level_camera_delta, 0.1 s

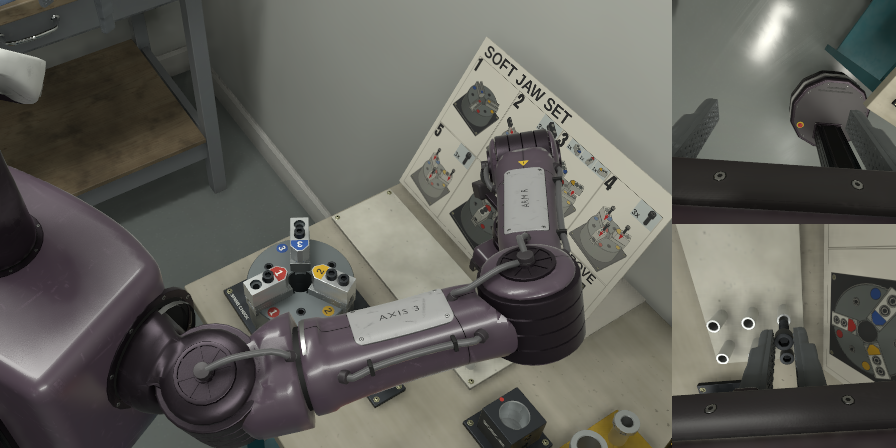R 256 1018 700, 0 100 0, 85 0 53, 16. L -378 759 1021, 0 100 0, 86 0 -51, 110. Base. Camera 1973, 1 78 63, 100 -1 0

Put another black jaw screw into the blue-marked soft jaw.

R487451504500503500485 L500500500500500500500 B500500500
